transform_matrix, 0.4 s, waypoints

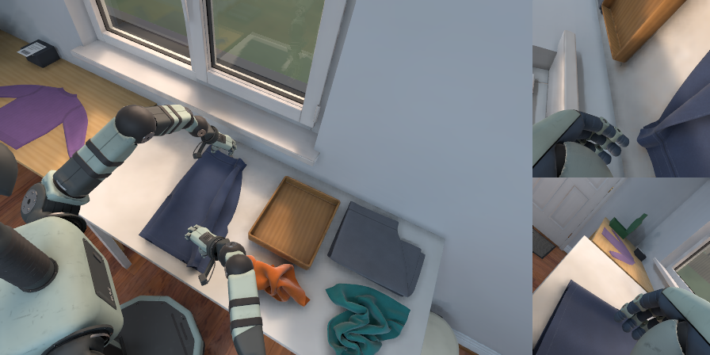R 360 47 135, -16 26 -95, -23 93 30, 52, tips 13 7 104, 18 72 106, 3 72 105, -11 72 102. L 592 365 131, 0 35 -94, -91 39 14, 45, tips 13 -12 105, 18 -69 106, 3 -70 105, -11 -69 102. Base. Camera 301 -372 1028, 34 49 -80, 87 -49 7
right matrix: -0.959 -0.235 -0.156 0.360 -0.270 0.926 0.265 0.047 0.083 0.296 -0.952 0.135; gripper: 0.052; thumb: 0.013 0.007 0.104; index: 0.018 0.072 0.106; middle: 0.003 0.072 0.105; ring: -0.011 0.072 0.102
left matrix: -0.411 -0.912 0.002 0.592 -0.854 0.386 0.350 0.365 -0.320 0.142 -0.937 0.131; gripper: 0.045; thumb: 0.013 -0.012 0.105; index: 0.018 -0.069 0.106; middle: 0.003 -0.070 0.105; ring: -0.011 -0.069 0.102
base: 0.000 0.000 0.000

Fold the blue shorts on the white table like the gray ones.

right matrix: -0.959 -0.234 -0.156 0.360 -0.269 0.926 0.265 0.047 0.083 0.296 -0.952 0.135; gripper: 0.053; index: 0.018 0.071 0.106; middle: 0.003 0.071 0.105
left matrix: -0.471 -0.882 0.010 0.553 -0.858 0.461 0.226 0.353 -0.204 0.098 -0.974 0.112; gripper: 0.029; thumb: 0.013 -0.024 0.104; index: 0.018 -0.060 0.105; middle: 0.003 -0.063 0.105; ring: -0.011 -0.061 0.102
